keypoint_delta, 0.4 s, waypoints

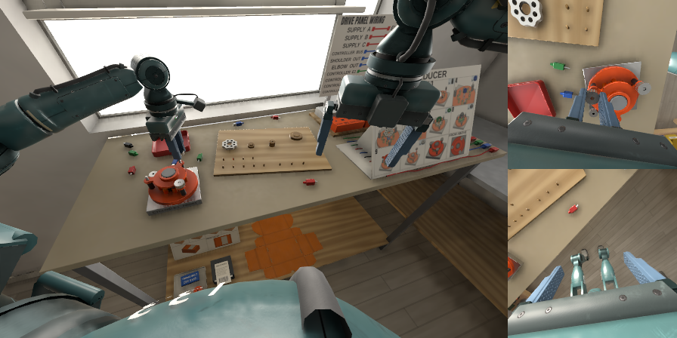R 181 204 260, 0 100 0, 97 0 -26, 110. L -213 321 415, 0 100 0, -6 0 -100, 23. Base. Camera 424, 0 68 73, 100 0 0

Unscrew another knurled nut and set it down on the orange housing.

R500501500 L506500504482500509517501488 B500500500
